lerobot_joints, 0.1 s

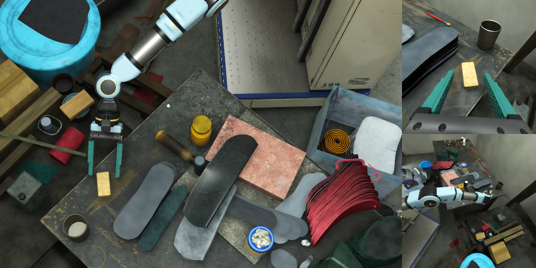R joints 45 75 -14 39 75 42 95, 842 -712 409, 79 -10 -60, -12 -99 1, 63. Torso joints 418. Camera 1370 -569 1938, -38 8 -92, 6 100 6
{"j1.pos": 44.5, "j2.pos": 75.5, "j3.pos": -13.5, "j4.pos": 38.9, "j5.pos": 74.5, "j6.pos": 42.1, "j7.pos": 94.6, "grip.pos": 78, "t1.pos": 417.9}

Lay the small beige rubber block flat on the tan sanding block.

{"j1.pos": 44.3, "j2.pos": 80.0, "j3.pos": -14.9, "j4.pos": 32.3, "j5.pos": 72.9, "j6.pos": 42.2, "j7.pos": 98.8, "grip.pos": 78, "t1.pos": 417.9}
